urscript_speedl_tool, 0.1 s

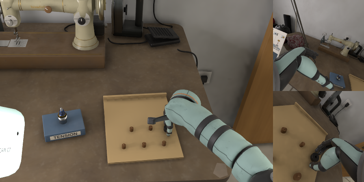R 129 728 679, 0 100 0, 2 0 100, 33, tips 13 16 104, 20 62 105, 6 62 105. L -334 422 474, 59 57 57, 74 -10 -66, 81, tips 13 10 103, 18 -89 104, 3 -89 105. Base. Camera 1511, 3 65 76, 100 -4 0

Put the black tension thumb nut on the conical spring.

speedl(in_tool([0.000, 0.000, 0.000, 0.00, 0.00, 0.00]), a=5) # right
rq_move(173) # right
set_thumb([0.000, 0.030, 0.000]) # right
set_index([0.000, -0.020, 0.000]) # right
set_middle([0.000, -0.030, 0.000]) # right
speedl(in_tool([0.000, 0.000, 0.000, 0.00, 0.00, 0.00]), a=5) # left
rq_move(0) # left
set_thumb([0.000, 0.000, 0.000]) # left
set_index([0.000, 0.000, 0.000]) # left
set_middle([0.000, 0.000, 0.000]) # left
set_base([0.000, 0.000, 0.00])
